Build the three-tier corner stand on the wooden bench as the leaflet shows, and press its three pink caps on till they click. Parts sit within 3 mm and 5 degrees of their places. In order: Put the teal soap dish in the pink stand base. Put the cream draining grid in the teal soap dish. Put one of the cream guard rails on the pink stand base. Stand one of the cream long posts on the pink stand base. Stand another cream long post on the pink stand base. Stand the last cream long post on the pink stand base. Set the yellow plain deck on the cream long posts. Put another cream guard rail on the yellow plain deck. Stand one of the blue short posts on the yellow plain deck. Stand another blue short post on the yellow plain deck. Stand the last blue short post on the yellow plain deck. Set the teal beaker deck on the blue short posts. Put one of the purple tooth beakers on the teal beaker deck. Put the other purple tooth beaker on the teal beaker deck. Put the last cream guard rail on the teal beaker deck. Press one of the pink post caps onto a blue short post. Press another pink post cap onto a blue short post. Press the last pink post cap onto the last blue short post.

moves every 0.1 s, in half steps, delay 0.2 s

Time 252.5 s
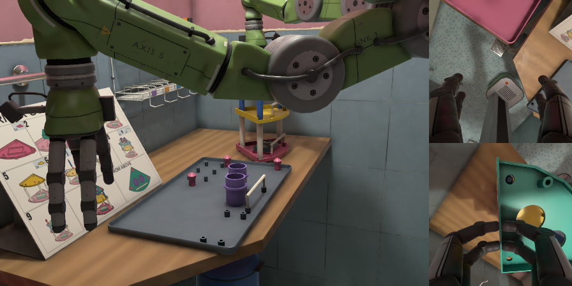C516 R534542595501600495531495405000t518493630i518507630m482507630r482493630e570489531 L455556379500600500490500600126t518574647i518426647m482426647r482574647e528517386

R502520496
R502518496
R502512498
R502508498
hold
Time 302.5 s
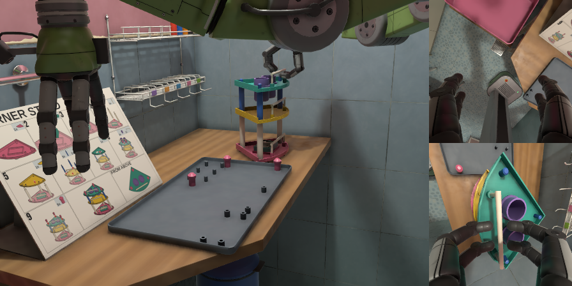C516 R549539573462591519419458541020t519482631i518518631m482518630r482482631e597503492 L455537379500600500490500600126t518574647i518426647m482426647r482574647e528498386

R502454500
R502452498
R502464498
hold
R502494498
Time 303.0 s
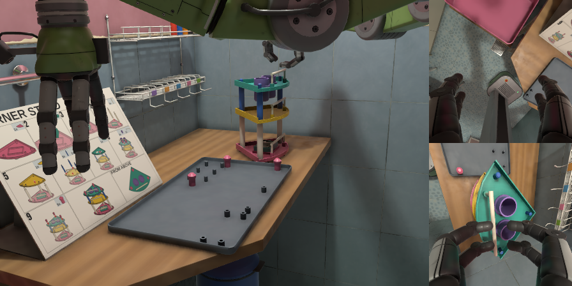C516 R549530573462591519419458541020t519482631i518518631m482518630r482482631e596499493 L455537379500600500490500600126t518574647i518426647m482426647r482574647e528498386

hold
hold
Rt500498502i500502502m500502502r500498502
Rt500487511i500514511m500514511r500486511
Rt500469517i500534518m500534518r500466518
Rt500456515i500544515m500544515r500456515
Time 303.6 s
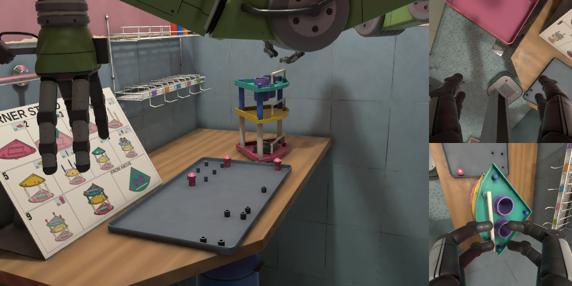C516 R549528573463591519419458541021t519481631i518518631m482518631r482482631e596498493 L455537379500600500490500600126t518574647i518426647m482426647r482574647e528498386

Rt500461506i500539506m500539506r500461506
Rt500476500i500525499m500525499r500475499
Rt500487498i500514498m500514498r500486498
Rr500493498
Rr500497499
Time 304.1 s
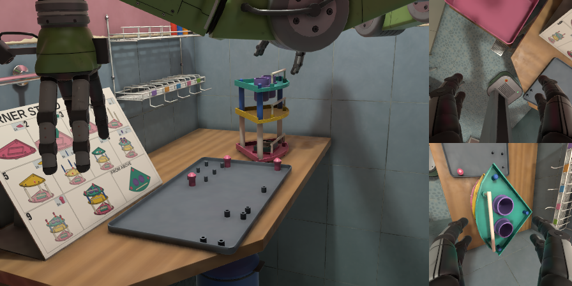C516 R549528573463591519419458541118t519432648i518567648m482567648r482433648e596498493 L455537379500600500490500600126t518574647i518426647m482426647r482574647e528498386

hold
R500492498t500508500i500495500m500494500r500505500
R500480494t500512500i500489500m500489500r500511500
R495476480500496498500i500489500m500489500r500512500
R490482460500490494500t500508499i500490499m500490499r500511499
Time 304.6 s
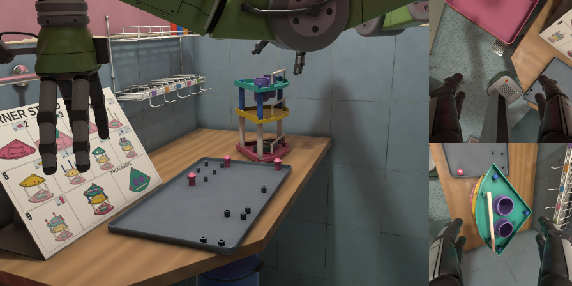C516 R549527573462591519419458541126t519428647i518573647m482573647r482427647e596498493 L455537379500600500490500600126t518574647i518426647m482426647r482574647e528498386

R481490437501484490500t500506499i500490499m500490499r500511499
R474494417503480488500t500505500i500490500m500489500r500511500
R465502408503476486500t500505500i500489500m500488500r500513500
R457514404503474486500t500506500i500488500m500488500r500513500
R445530409505474486500t500508500i500489500m500488500r500512500
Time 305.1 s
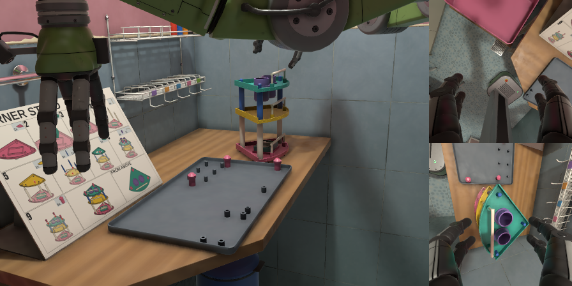C516 R545524561466593517413463533097t519443647i518555647m482555647r482446646e596497487 L455537379500600500490500600126t518574647i518426647m482426647r482574647e528498386

R436546419505474486500t500508500i500488500m500488500r500512500
R430556430505474486500t500509500i500488500m500488500r500512500
R429564440505476486500t500509500i500488500m500488500r500512500
R427568446507476488500t500509500i500488500m500489500r500510500
R425570452507476490500t500510500i500495500m500495500r500505500
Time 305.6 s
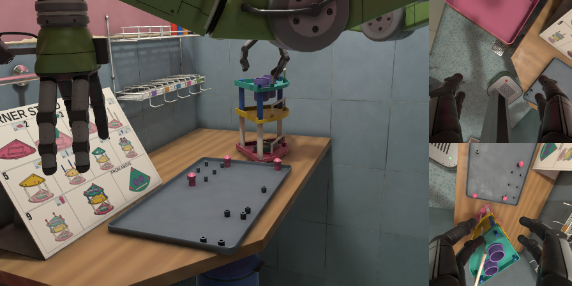C516 R530532540475596515404474510070t519453647i518539647m482538647r482463646e594501477 L455537379500600500490500600126t518574647i518426647m482426647r482574647e528498386

R426572456508478492500t500512500i500495500m500495500r500504500
R426574458508478492500t500512500i500497500r500502500
R426576460510478491500t500502499i500493499m500494499r500506499
R426576462510478491500t500502500i500498500m500499500r500501500
R426576464510478493500t500502500i500498500m500498500r500501500
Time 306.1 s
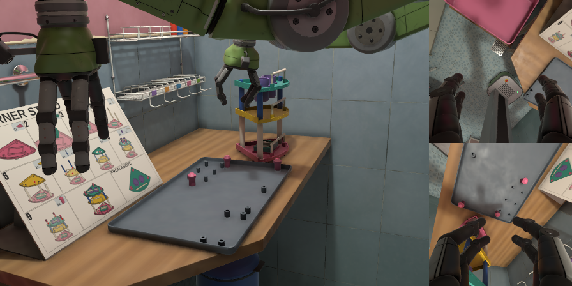C516 R511551527483597517402485489043t519469647i518528647m482528647r482473646e585507477 L455537379500600500490500600126t518574647i518426647m482426647r482574647e528498386

R426576464512478493500t500505500i500498500m500497500r500502500
R430574464512478495500t500503500i500501500m500501500r500498500
R434570465510480495500
R444562471508482498500
R453552479508486498500
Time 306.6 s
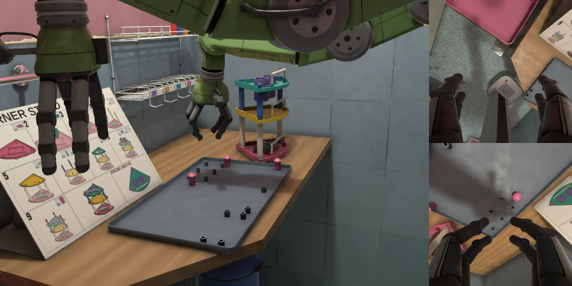C516 R491571518488596523405495469035t519474646i518524647m482524647r482476646e572510476 L455538379500600500490500600126t518574647i518426647m482426647r482574647e528498386

R469542486506490500500
R484532493
R498522498500498502500
R502510500500498502500
hold
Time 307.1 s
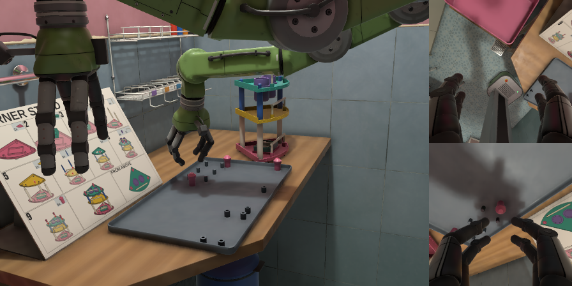C516 R480585512488595527409501459036t519474647i518526647m482526647r482473646e561510475 L454538379500600500490500600126t518574647i518426647m482426647r482574647e528498386

hold
hold
hold
hold
R502498502
R502498504
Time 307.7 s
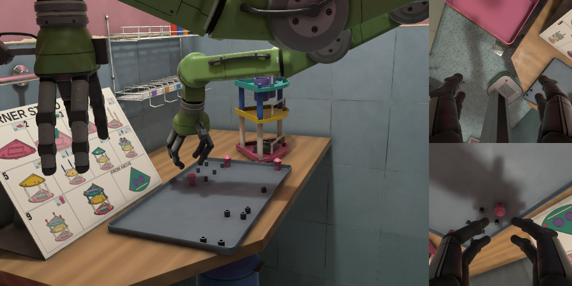C516 R480586512487595527409500458036t519474647i518526647m482526647r482473646e561510475 L455538379500600500490500600126t518574647i518426647m482426647r482574647e528498386

hold
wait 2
R504506498
R506512498498500498500
R506518500
R502520500
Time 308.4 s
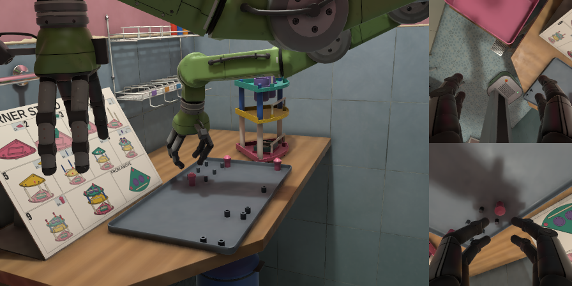C516 R480587513487595527409500458036t519474647i518526647m482526647r482473646e561510476 L455538379500600500490500600126t518574647i518426647m482426647r482574647e528498386

R502524500
R502524500
R504518500
R502512500
R504508500
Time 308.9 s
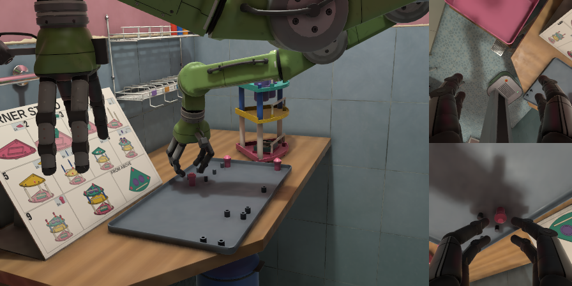C516 R480593513488596526409501458036t519474647i518526647m482526647r482473646e559511476 L455538379500600500490500600126t518574647i518426647m482426647r482574647e528498386

hold
hold
hold
Rt500505500i500494500m500494500r500505500
Rt500511500i500489500m500489500r500510500
Rr500511500
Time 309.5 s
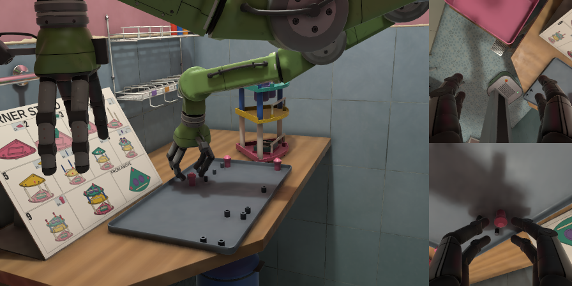C516 R480595513488596526409500458036t519474647i518526647m482526647r482473646e559511476 L455538379500600500490500600126t518574647i518426647m482426647r482574647e528498386

Rt500504499i500494499m500495499r500505499
Rt500506497i500490496m500491496r500509497
Rt500509496i500486494m500488495r500511495
R502496500i500488495m500490496
R502492500i500488496r500506498
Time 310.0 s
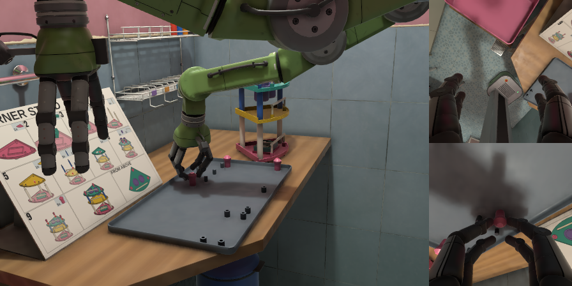C516 R480594513488596526409500458019t519482646i518517646m482514645r482485645e559511476 L455538379500600500490500600126t518574647i518426647m482426647r482574647e528498386

R502484500t500509497
R504476500
R504468500
R502464500
R502472500
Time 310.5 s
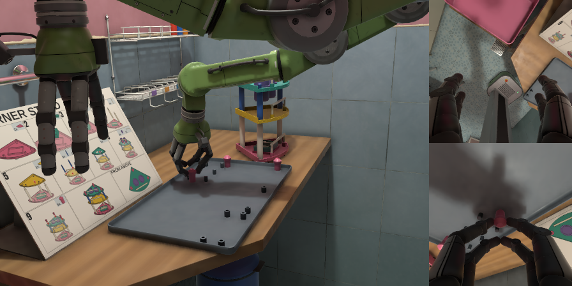C516 R480591512488596526409500458018t519483646i518517646m482507642r482492642e560511476 L455538379500600500490500600126t518574647i518426647m482426647r482574647e528498386

hold
R504496502
hold
R502498500
R504492502
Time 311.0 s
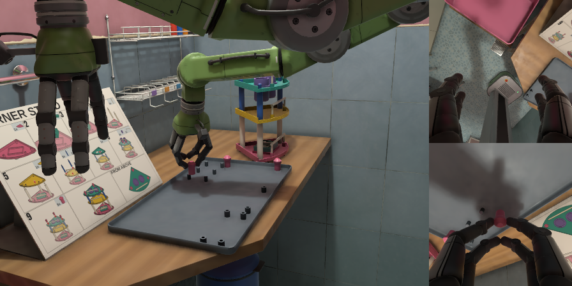C516 R480586513488596526409500458018t519483646i518517646m482507642r482492642e561510476 L455538379500600500490500600126t518574647i518426647m482426647r482574647e528498386

R506480508
R513464521
R520450535500498500500
R529438549
R531426560500496500500
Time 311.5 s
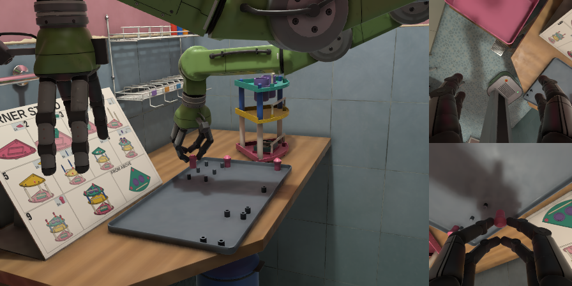C516 R482581515488596526409500458018t519483646i518517646m482507642r482492642e562509476 L455538379500600500490500600126t518574647i518426647m482426647r482574647e528498386

R536420568502496500500
R538418572502496500500
R538418572500496498500
R538416572500496498500
R538418572500496498500
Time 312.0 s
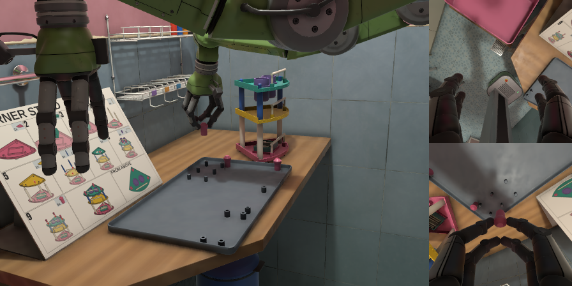C516 R490562532486595527411500454018t519483646i518517646m482507642r482492642e568507481 L455538379500600500490500600126t518574647i518426647m482426647r482574647e528498386

R540420574500496500500
R540422576500494500500
R542424578502494498500
R542428580502496498500
R544434582500496498500
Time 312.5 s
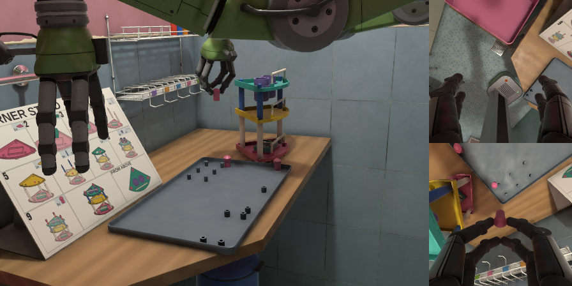C516 R500542551486596526413500450018t519483646i518517646m482507642r482492642e570499489 L455538379500600500490500600126t518574647i518426647m482426647r482574647e528498386

R545442588500494500500
R549454593502494500500
R549470591502496500500
R547486586502496500500
R540498576502496500500
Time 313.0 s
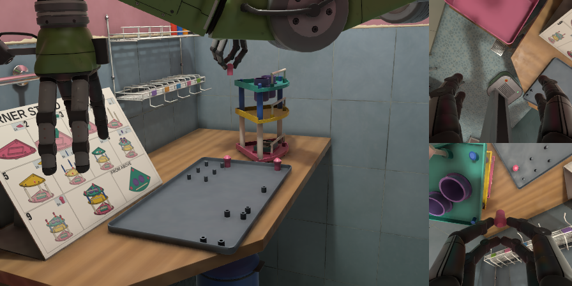C516 R511527574485596525416501446018t519483646i518517646m482507642r482492642e570490502 L455538379500600500490500600126t518574647i518426647m482426647r482574647e528498386

R535506562500496500500
R524512543
R513520521502498500500
R504520506
hold
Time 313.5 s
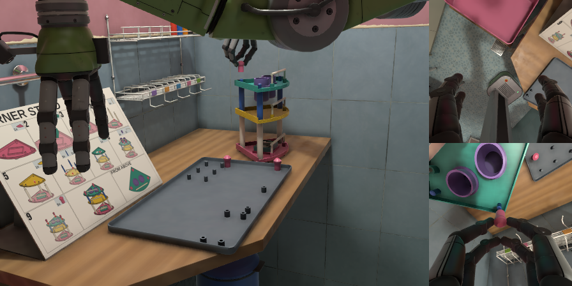C516 R519529590485596524418501443018t519483646i518517646m482507642r482492642e572486513 L455537379500600500490500600126t518574647i518426647m482426647r482574647e528498386

hold
hold
hold
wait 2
R502500496
hold
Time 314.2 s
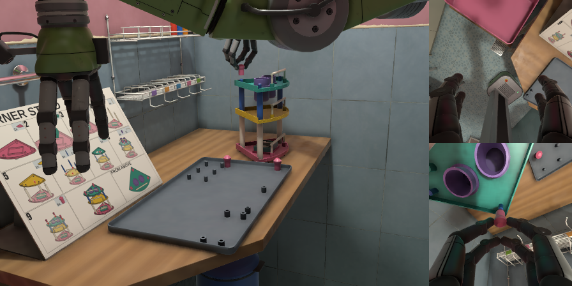C516 R519531591485595525418502443018t519483646i518517646m482507642r482492642e572488513 L455537379500600500490500600126t518574647i518426647m482426647r482574647e528498386

R502498496
hold
hold
R502504500498500502500
R502508500
R502510500498500502500
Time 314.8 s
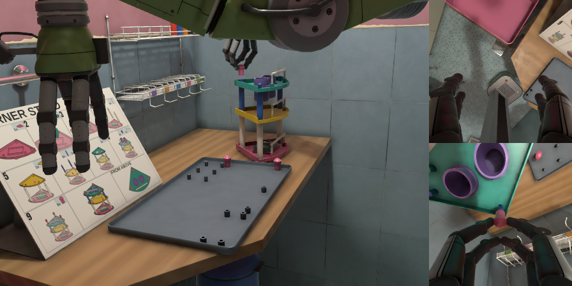C516 R519531590485595525418502443018t519483646i518517646m482507642r482492642e572488512 L455537379500600500490500600126t518574647i518426647m482426647r482574647e528498386

R502508500
R502508500
R502508498
R502516498
R502520498
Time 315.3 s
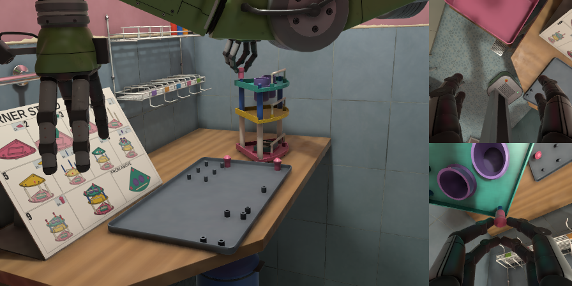C516 R519533590483596524418500443018t519483646i518517646m482507642r482492642e573489513 L455537379500600500490500600126t518574647i518426647m482426647r482574647e528498386

R502518498
R502510500
hold
hold
hold
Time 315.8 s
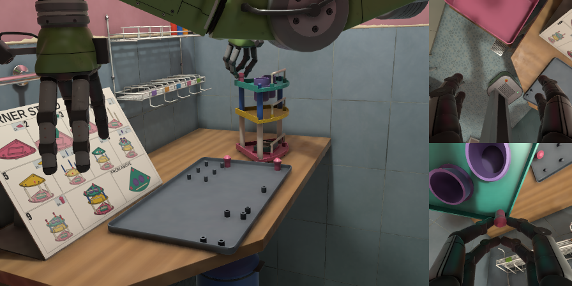C516 R519538590483596524418500443018t519483646i518517646m482507642r482492642e573491512 L455537379500600500490500600126t518574647i518426647m482426647r482574647e528498386

hold
R502500498t500511496i500484494m500495498r500505498
R502502498t500519491i500473487m500485492r500515492
R502504498t500524488i500466481m500478487r500522487
R502508498t500524488i500465481m500478487
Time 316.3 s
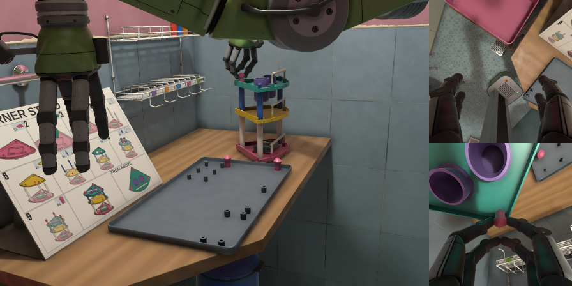C516 R519538590483596524418500443018t519483646i518517646m482506642r482493642e573491513 L455537379500600500490500600126t518574647i518426647m482426647r482574647e528498386

R502514498t500525488i500465481m500478487r500522488
R502518498
R502524498
R502528498
R502530498
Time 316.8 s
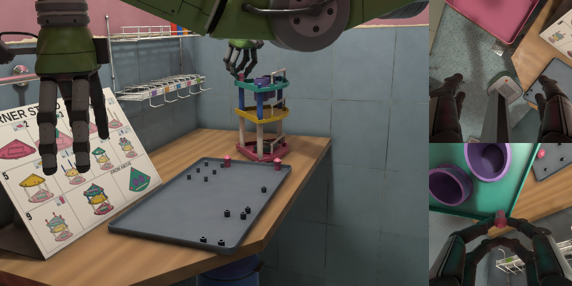C516 R519538590483595525418500443016t519485645i518517646m482505641r482495642e573491513 L455537379500600500490500600126t518574647i518426647m482426647r482574647e528498386

R502530500
hold
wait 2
R504520498
R504512498
R504506498
